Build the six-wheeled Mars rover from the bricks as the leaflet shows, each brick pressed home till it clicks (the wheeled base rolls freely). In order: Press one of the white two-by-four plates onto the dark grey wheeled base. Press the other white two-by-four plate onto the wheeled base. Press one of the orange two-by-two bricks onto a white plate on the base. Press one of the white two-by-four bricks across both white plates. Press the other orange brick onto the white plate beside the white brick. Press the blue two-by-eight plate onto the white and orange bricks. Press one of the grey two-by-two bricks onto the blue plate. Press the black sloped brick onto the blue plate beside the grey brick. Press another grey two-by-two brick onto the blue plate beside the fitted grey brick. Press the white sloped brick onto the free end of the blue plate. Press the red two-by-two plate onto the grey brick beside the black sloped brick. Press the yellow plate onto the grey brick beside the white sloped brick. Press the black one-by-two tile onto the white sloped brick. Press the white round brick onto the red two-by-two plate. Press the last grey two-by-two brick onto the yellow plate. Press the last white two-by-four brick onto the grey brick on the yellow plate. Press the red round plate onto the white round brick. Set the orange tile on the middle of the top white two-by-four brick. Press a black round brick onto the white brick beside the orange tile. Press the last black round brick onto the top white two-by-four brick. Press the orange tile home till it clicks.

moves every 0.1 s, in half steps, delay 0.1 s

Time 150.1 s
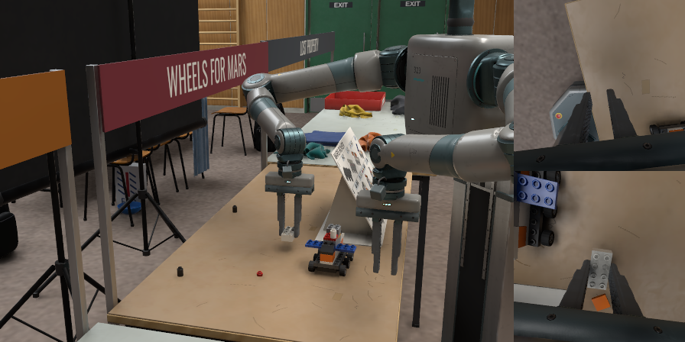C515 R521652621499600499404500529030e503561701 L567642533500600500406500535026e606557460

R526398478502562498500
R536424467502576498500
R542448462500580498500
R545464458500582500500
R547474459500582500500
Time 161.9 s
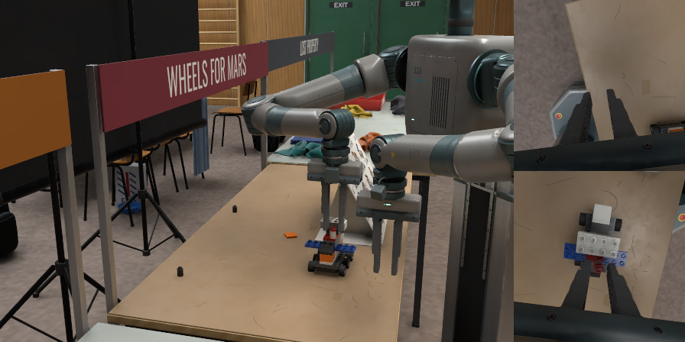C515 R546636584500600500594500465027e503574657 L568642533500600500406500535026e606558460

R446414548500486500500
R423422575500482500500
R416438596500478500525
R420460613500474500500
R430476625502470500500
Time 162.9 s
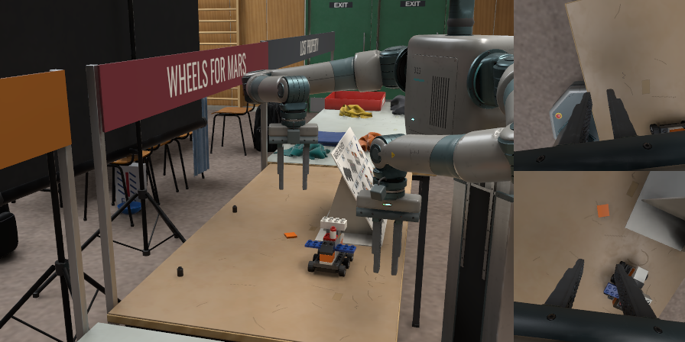C515 R523621621500600499600500497052e504559704 L567642533500600500406500535026e606557460

R506596602502472500500
R512616579502474500500
R511624558500476500500
R509616536500482500500
R507594521500488502500
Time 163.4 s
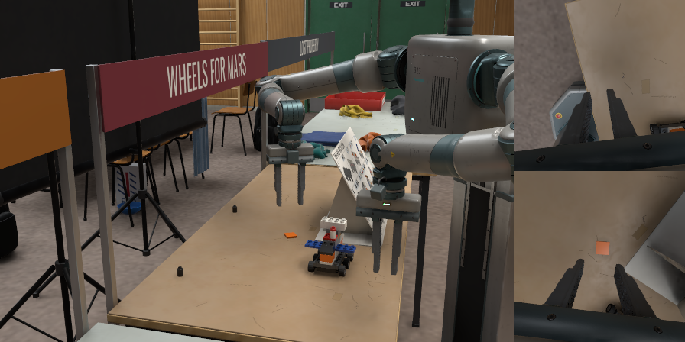C515 R523641642500600500599500517052e515567726 L568642533500600500406500535026e606558460

R505560509500494502500
hold
hold
hold
hold
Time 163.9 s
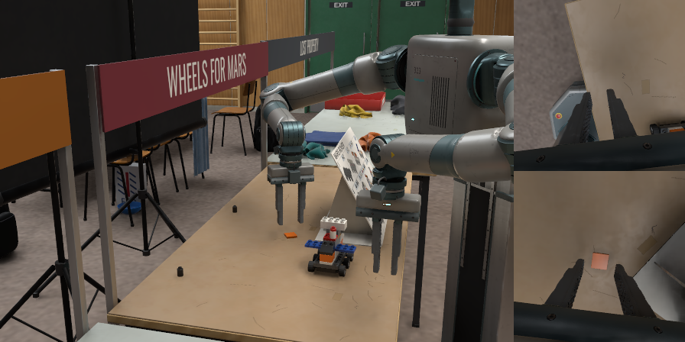C515 R523654644500600500597500523052e518574728 L567642533500600500406500535026e606557460

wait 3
R502498498
hold
hold
R500498500
hold
hold
R502518502e499502496
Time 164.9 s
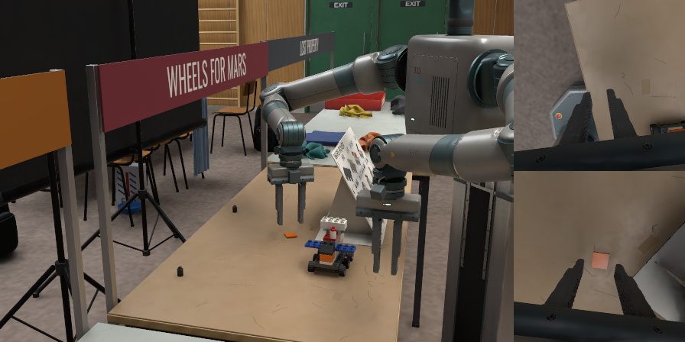C515 R523654644500600500597500522052e518574728 L567642533500600500406500535026e606558460

R504538503
R504554503
R502554502
R502538502
hold
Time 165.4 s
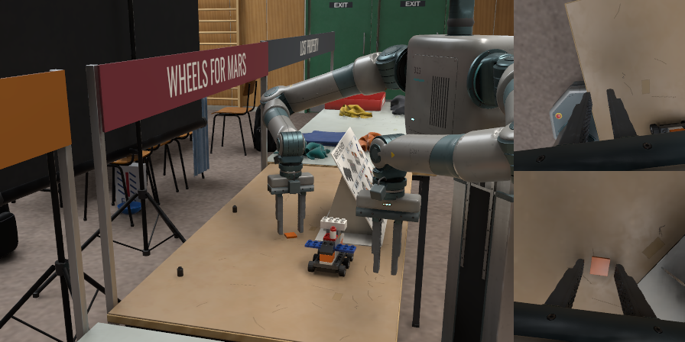C515 R523663644500600500597500522052e519576727 L567642533500600500406500535026e606558460

hold
hold
hold
R502500500500498500460
R502500500500498500460
R502498500500500500463
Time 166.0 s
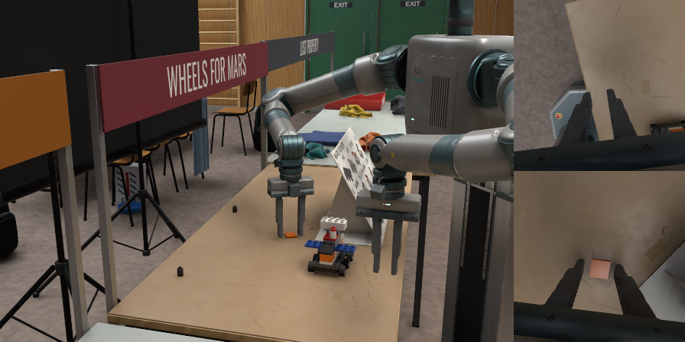C515 R523664644500600500597500523037e519578727 L567642533500600500406500535026e606558460

hold
R500484498500498500500
R501460494500494500500
R498430475500486500500
R494404446500474500500
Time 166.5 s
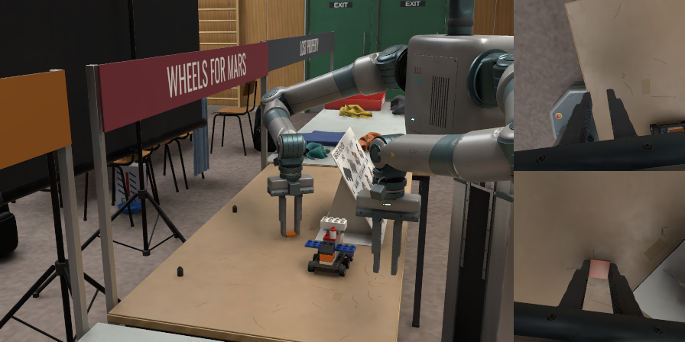C515 R523662644500600500597500524031e519577727 L567642533500600500406500535026e606558460

R495394418500460500500
R500396399502448500500e432454394
R509404390502442500500e434456380
R522412388502438500500e439456371
R538418389500436500500e450460369
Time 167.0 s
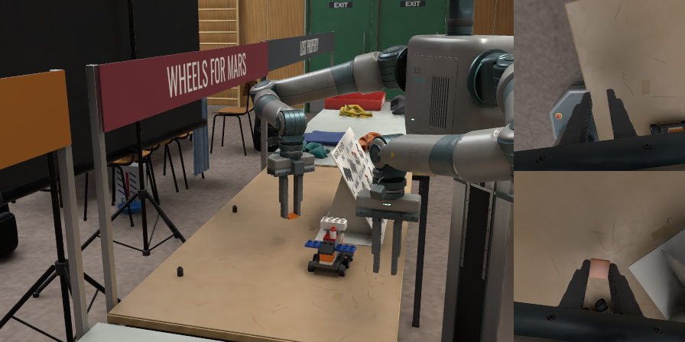C515 R523642628500600500586500551031e508568711 L567642533501600500406500535026e606558460

R552424391500436500500e457460364
R567432393500438500500
R585440398500442498500
R595462410500448498500
R596496428500456498500
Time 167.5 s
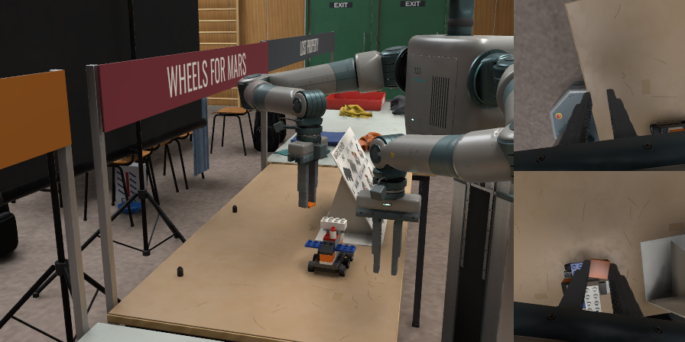C515 R534627605499600500555500584031e499560681 L567642533501600500406500535026e606558460

R578522452498470500500
R548536475498484500500
R521532493
hold
hold
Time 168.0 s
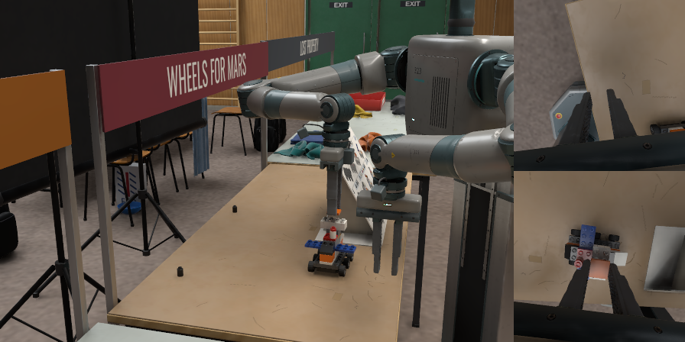C515 R548629594500600500536500593031e500564664 L568642533500600500406500535026e606558460

hold
hold
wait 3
R501500504
hold
hold
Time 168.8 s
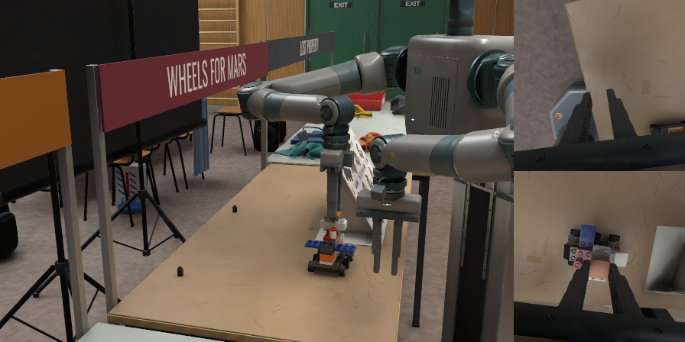C515 R548630594500600500536500593031e500565664 L568642533500600500406500535026e606558460

R499508504
R499516504
R499518504
R500512502
R504504501
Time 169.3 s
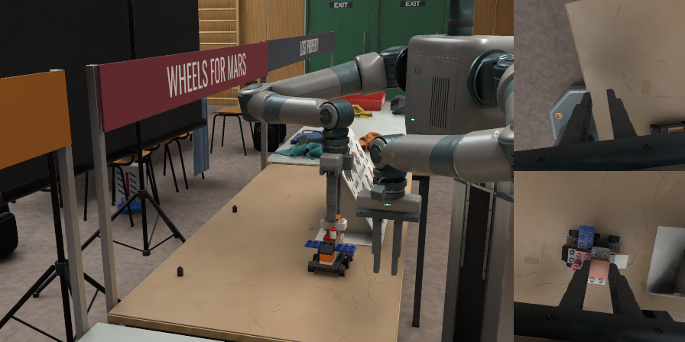C515 R548633595500600500536500593031e500567665 L568642533500600500406500535026e606558460

R508502499
hold
R506504501
R502510502
R499518504
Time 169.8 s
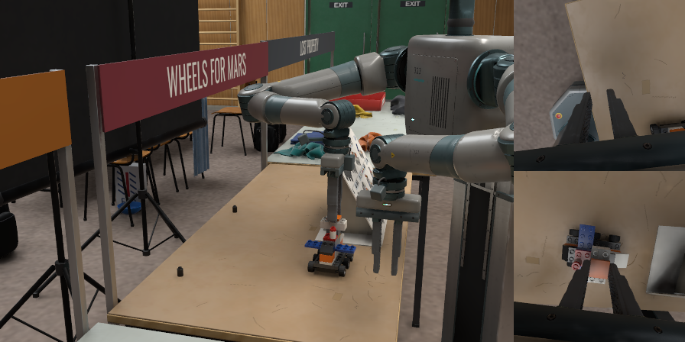C515 R548633594499600500536500593031e501567664 L567642533500600500406500535026e606558460

R499522504
R499524504
R499526504
hold
hold
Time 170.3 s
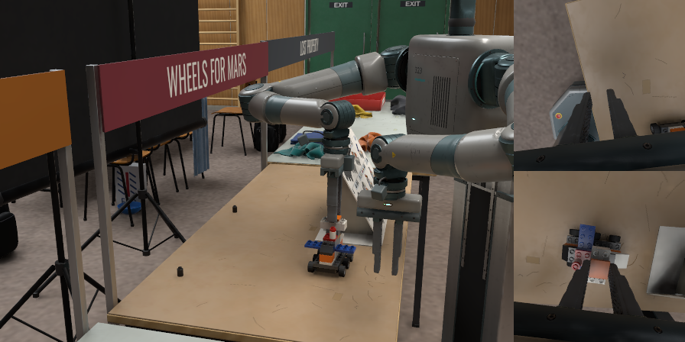C515 R548633594500600500536501593031e501567665 L568642533500600500406500535026e606558460

hold
hold
R501526506
R501528506
R501528506
hold
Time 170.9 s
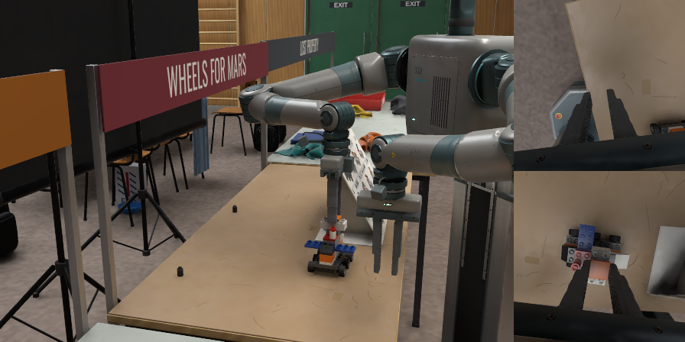C515 R548634594500600499536501593030e501568665 L568642533500600500406500535026e606558460

hold
hold
R501512504
R501502504502500500512
R501500504
hold
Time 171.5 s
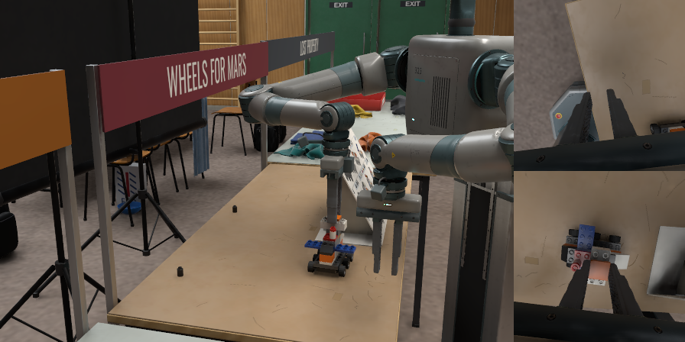C515 R548634594500600500536500593031e501568665 L568642533500600500406500535026e606558460

hold
R504492503
R502476502
R500454502
R500420502
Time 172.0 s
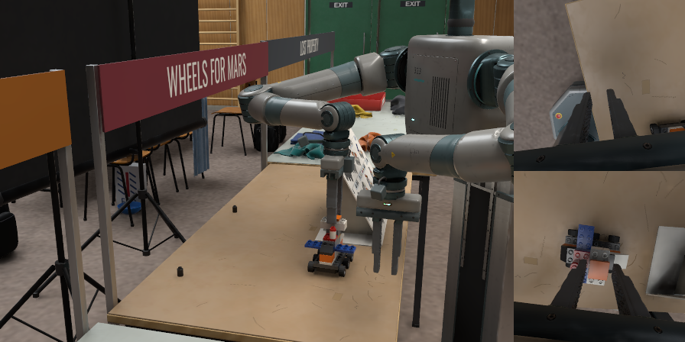C515 R548633595500600500536500593043e501567664 L568642533500600500406500535026e606557460

R502402502e487426494
R502432500
R502482498500500498460
R502530498500500498460
R500552500500500500460
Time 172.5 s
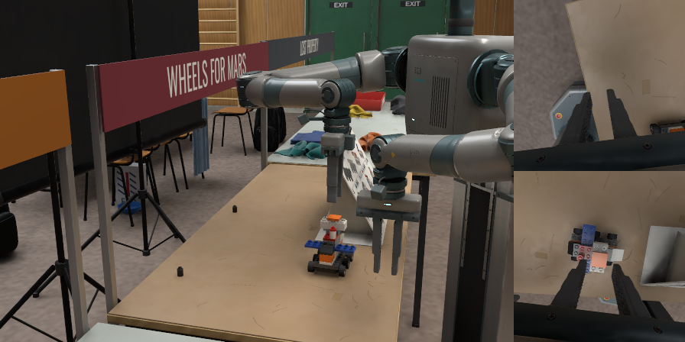C515 R548620594500600500536500593043e499557663 L568642533500600500406500535026e606558460

R500544502500500500487
hold
hold
hold
hold
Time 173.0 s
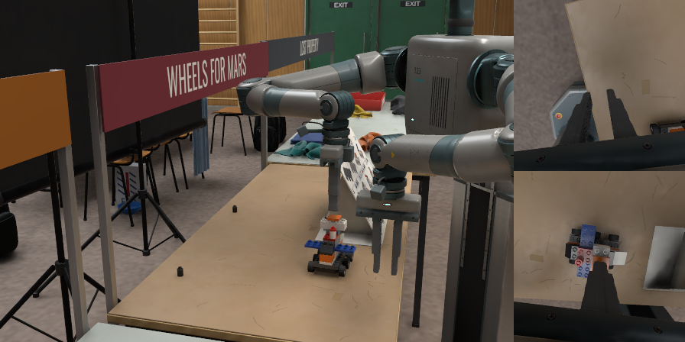C515 R548627594500600501536499593000e500562663 L568642533500600500406500535026e606557460

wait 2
R502514502
R502528502
R502534502
R500530502
R502526502
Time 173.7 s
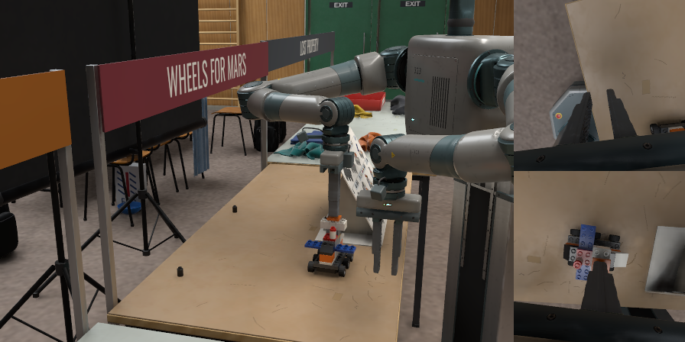C515 R548631594500600501536499593000e500565664 L568642533500600500406500535026e606558460

R502528502
R501530504
hold
hold
hold
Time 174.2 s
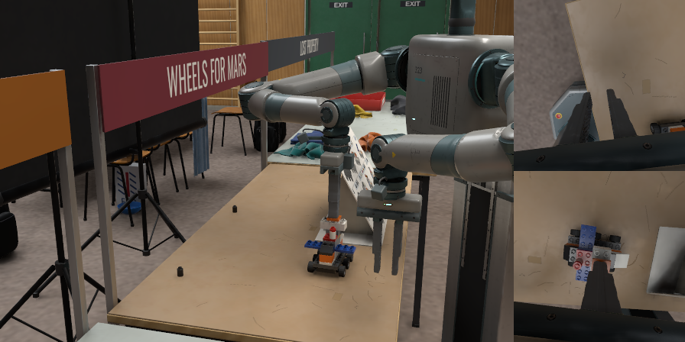C515 R548632594499600500536500593000e500566664 L568642533500600500406500535026e606558460

hold
hold
R503518505
R501506504
R493486503
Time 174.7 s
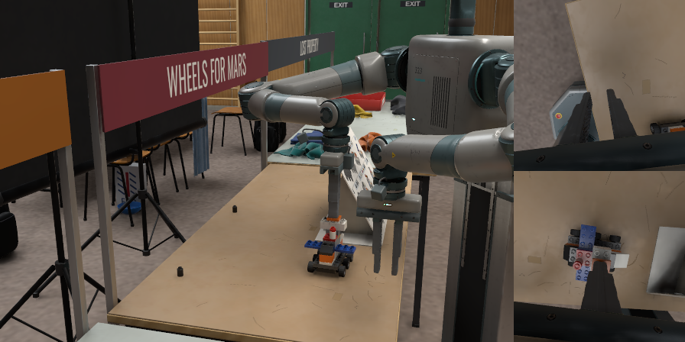C515 R548632594500600500536500593000e500566664 L568642533500600500406500535026e606558460

R478468501
R434466494
R390478489
R359498484
R345512482498500500536
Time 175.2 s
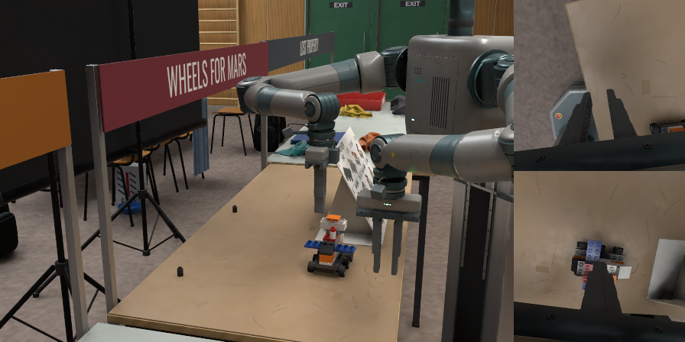C515 R536628592500600501536499593000e499561667 L568642533500600500406500535026e606558460

R339520481
R339524481
R341528481
R343530481
R343534479
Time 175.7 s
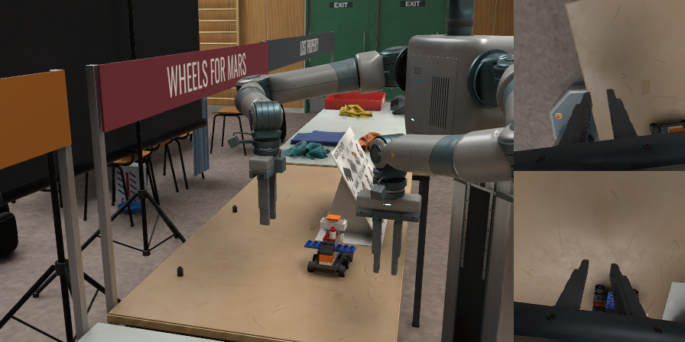C515 R502633587502600500536499593036e499561672 L567642533500600500406500535026e606557460

R343536481
R345542482
R349544480
R363548483
R377548485
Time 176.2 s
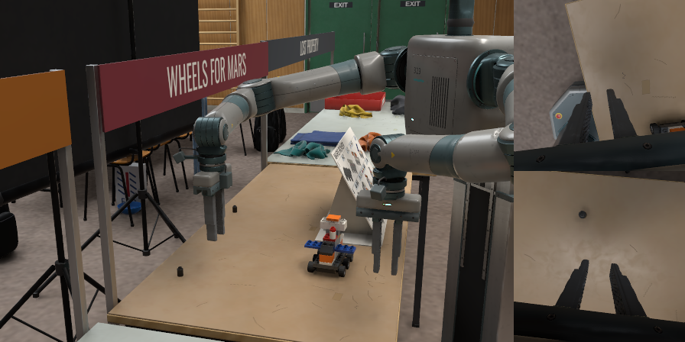C515 R469641583502600500536499593036e500563663 L567642533500600500406500535026e606558460

R395552488
R417558489
R442556493
R468538497
hold
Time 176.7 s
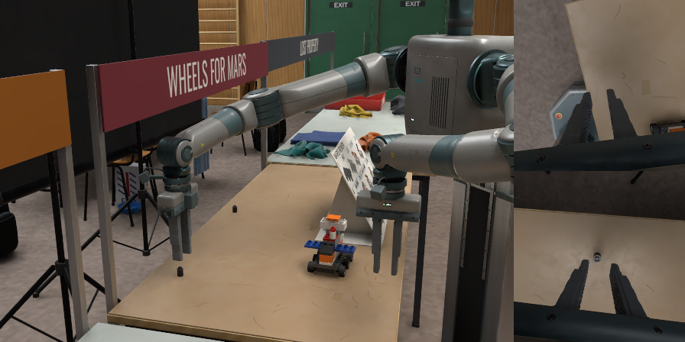C515 R450653580502600500536499593036e504567644 L567642533500600500406500535026e606558460

hold
R502500502
hold
hold
R504512501
R504526499500500502500
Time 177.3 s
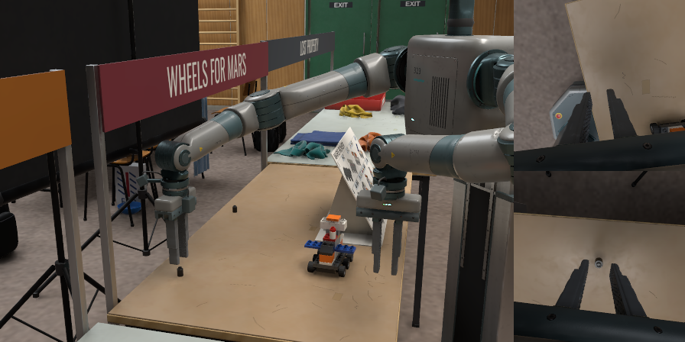C515 R449654580500600500536500593036e505568642 L567642533500600500406500535026e606558460

R504540499
R504544501
R504534501
hold
hold
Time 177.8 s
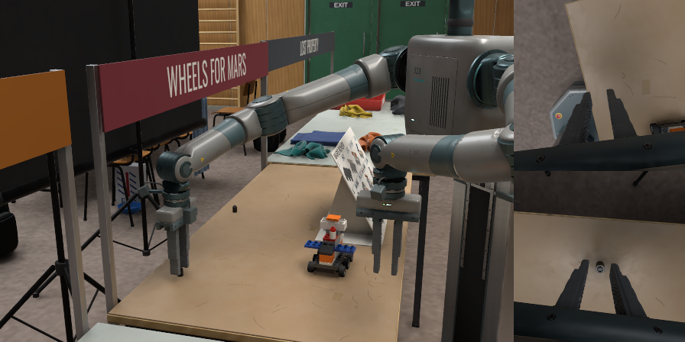C515 R449662579500600500536500593036e507572638 L568642533500600500406500535026e606558460

hold
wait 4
R506496503
hold
hold
hold
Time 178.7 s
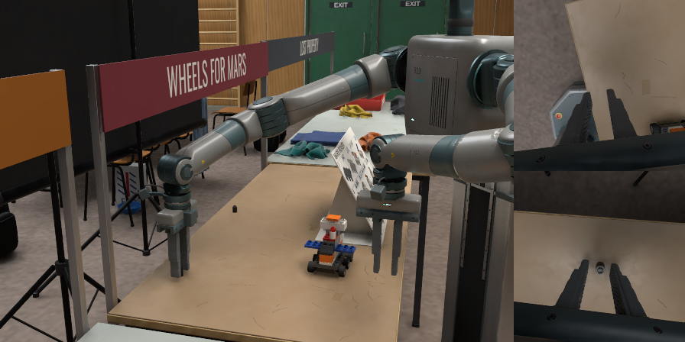C515 R449663579500600500536500593036e508573638 L567642533500600500406500535026e606558460

R501498504500500500464
hold
hold
hold
R504496503
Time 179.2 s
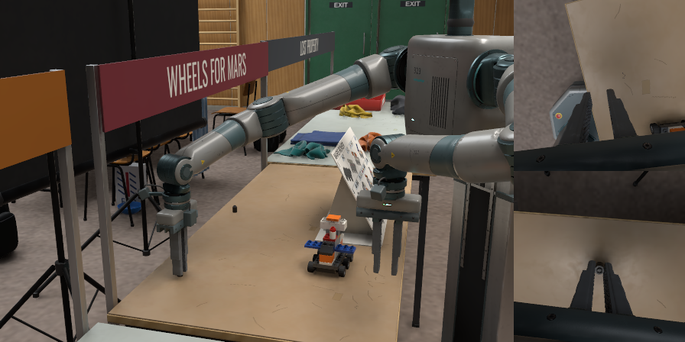C515 R449663579500600500536500593014e508573638 L567642533500600500406500535026e606558460

R512480504
R521460505
R543446511
R566444516
R584446521
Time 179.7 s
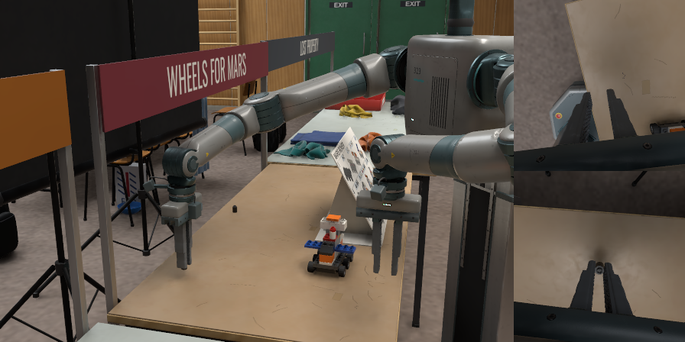C515 R453657580499600500536500593014e505571645 L567642533500600500406500535026e606558460

R604446522
R622444525
R635444527
R641444530
R643446531
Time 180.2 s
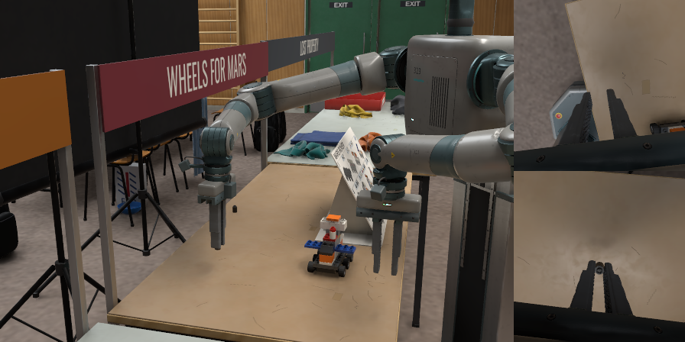C515 R476645584498600500536501593014e500566664 L568642533500600500406500535026e606558459

R643446531
R641448530
R641448530
R643450529
R643452529
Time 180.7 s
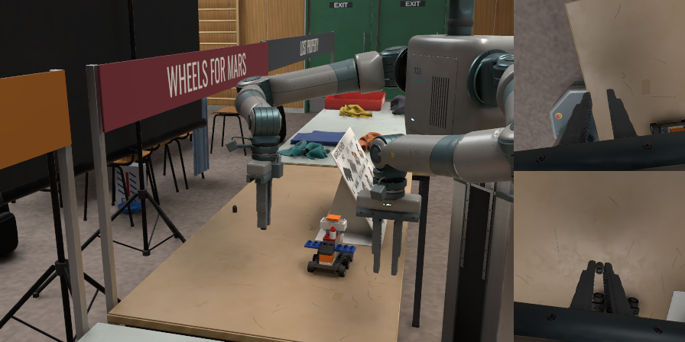C515 R506635591499600499536501593014e499562675 L568642533500600500406500535026e606558460

R645454531
R643456531e496486485
R637464530
R624476525
R588498518
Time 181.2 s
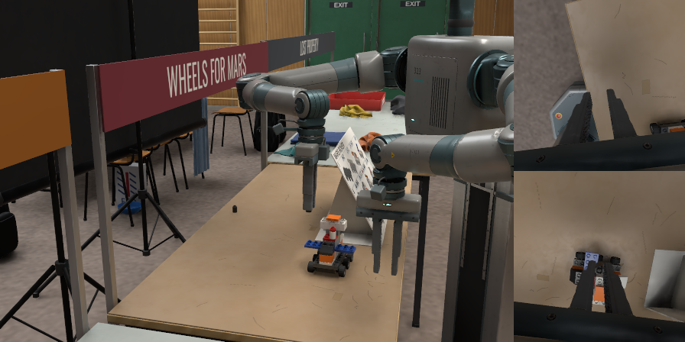C515 R535626597499600499536501593014e499559674 L568642533500600500406500535026e606558460

R547516509
R517520505
hold
hold
hold
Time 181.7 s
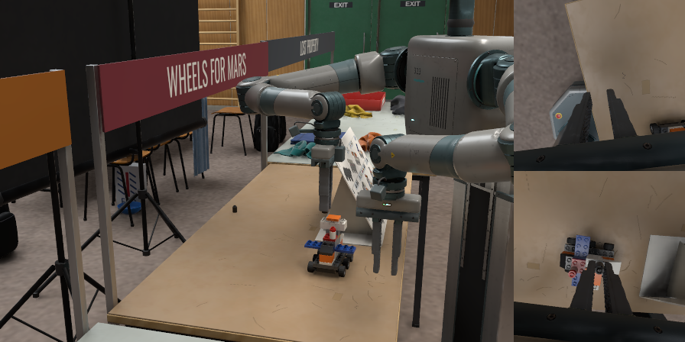C515 R543628598500600500536500593014e499562671 L567642533500600500406500535026e606558460

hold
hold
hold
R500500502
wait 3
R502510500
R502518498
R502522498
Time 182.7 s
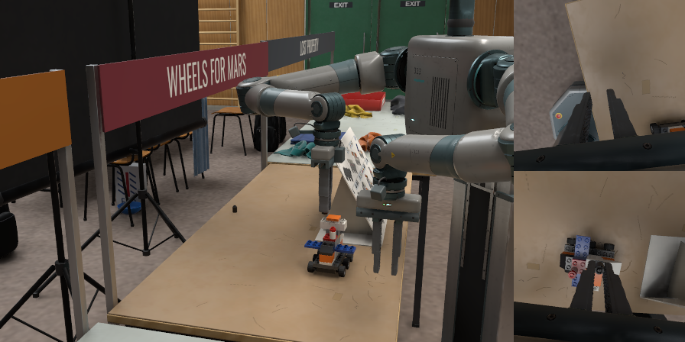C515 R543629598500600500536500593014e499562671 L568642533500600500406500535026e606558460

R502516500
R506506501
R510502502
hold
R506504501
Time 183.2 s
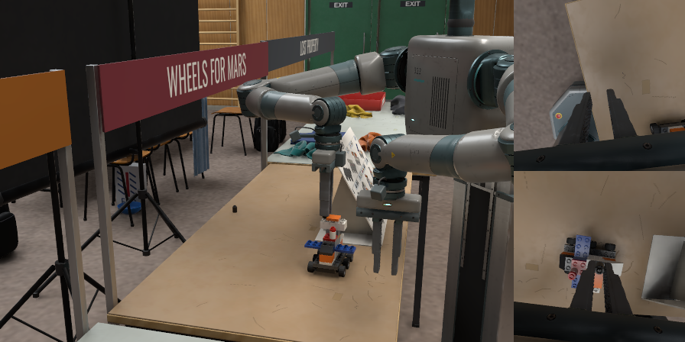C515 R543631598499600500536500593014e500564670 L568642533500600500406500535026e606558460

R502504502
R500508502
R499510504
R501510504
hold
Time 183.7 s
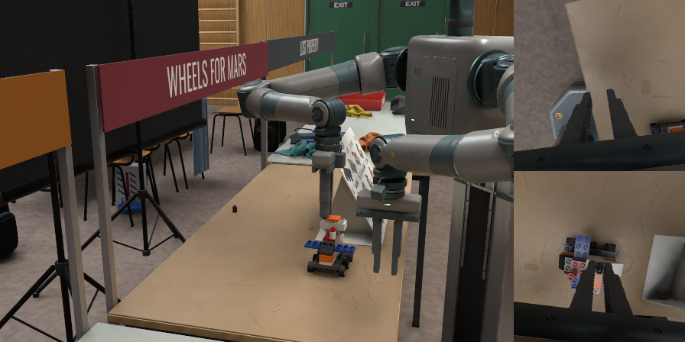C515 R543632598500600500536500593014e500565670 L568642533500600500406500535026e606558460

hold
hold
R502504502
R502500502502500500512
hold
R502494502
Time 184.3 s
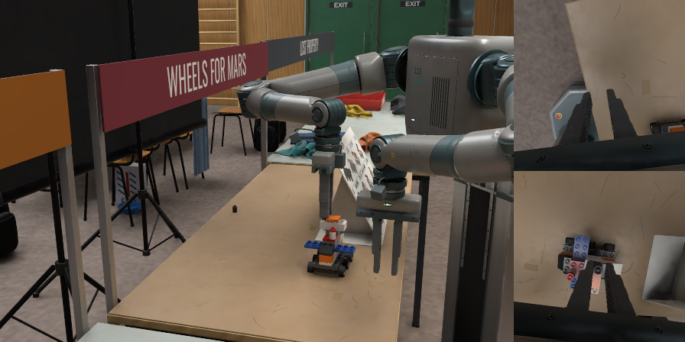C515 R543632598500600500536500593027e500565670 L568642533500600500406500535026e606558460

R502474502500500500500
R498450510
R477446543
R453458582
R433482617
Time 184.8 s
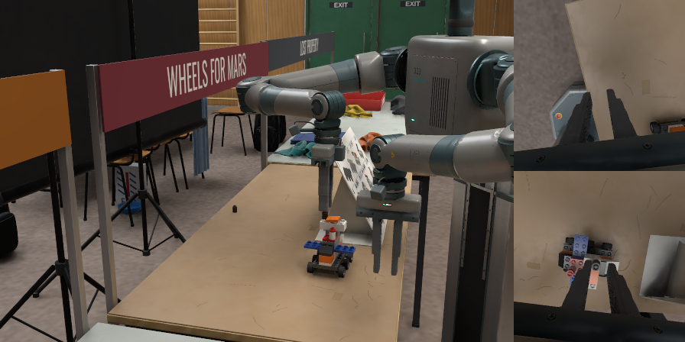C515 R542626599499600500536500593026e499561672 L568642533500600500406500535026e606558460

R424500634500500500509e525480676
R424514638
R424520638
R424524638
R422526638500500500500
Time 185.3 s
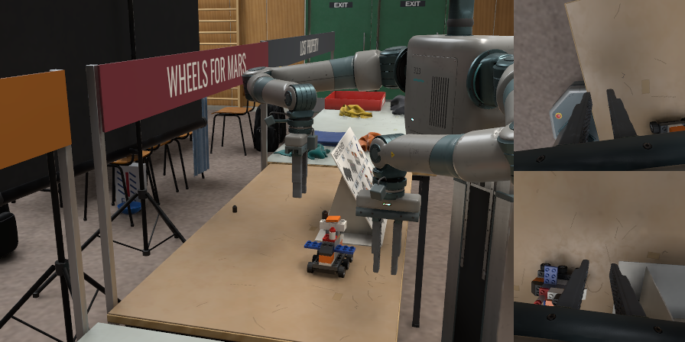C515 R526626625500600500536500593035e504557707 L567642533500600500406500535026e606558460

R422528638
R422530638e580488624
R422532636e578482609
R422532636
R422534634
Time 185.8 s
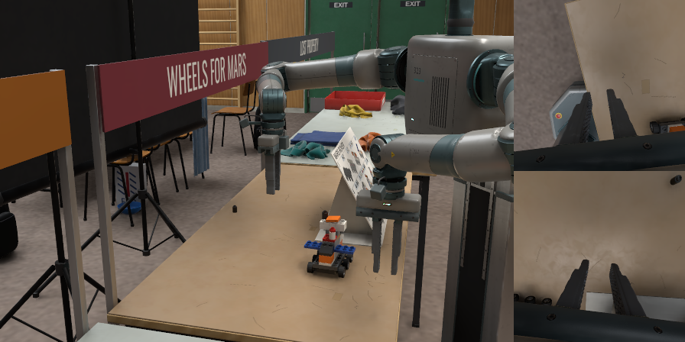C515 R509632654501600499536500593035e521555738 L567642533500600500406500535026e606558460

R422538636
R424542634
R424544634
R427550630
R430556623
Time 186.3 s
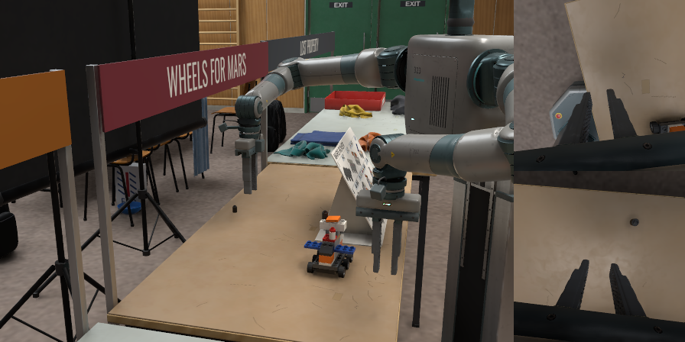C515 R492641682501600499536500593035e535554753 L567642533500600500406500535026e606557460

R444562599502500502500
R459560570
R478542539
hold
R499506504
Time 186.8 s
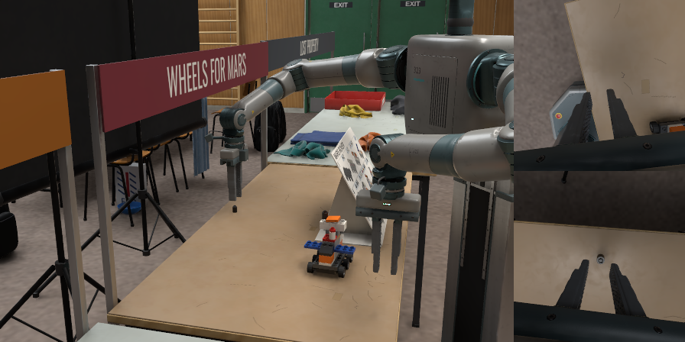C515 R481653701501600499536500593035e539556756 L567642533500600500406500535026e606557460

hold
hold
hold
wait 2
R503496494
hold
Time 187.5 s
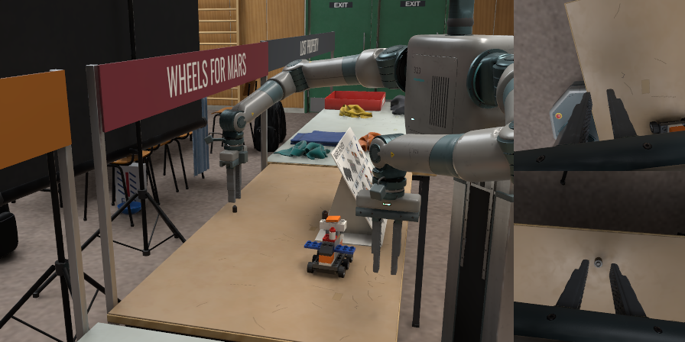C515 R480654702500600500536500593035e539556756 L567642533500600500406500535026e606557460

hold
hold
hold
R500514500e487500490
R500530500
R500542498
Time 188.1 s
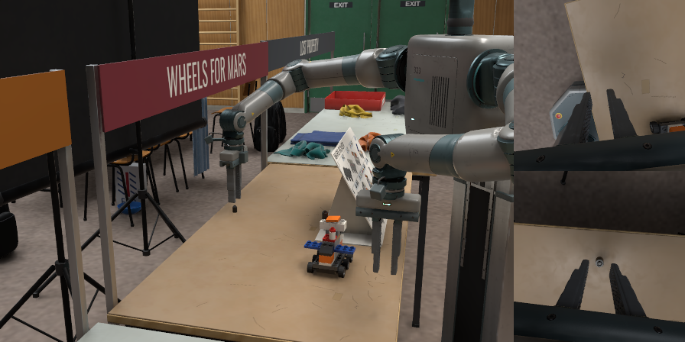C515 R481655701500600500536500593035e538556756 L567642533500600500406500535026e606557460

R502542498
R502530500
hold
hold
hold
